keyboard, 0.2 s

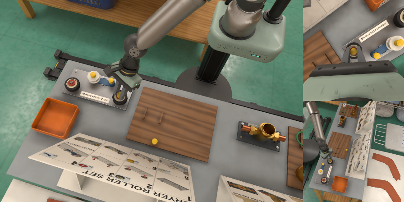R -97 785 403, -30 91 -30, -71 0 70, 20. Camera 843, 3 90 43, 100 -3 0

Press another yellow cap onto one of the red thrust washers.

> d1 r4 x11
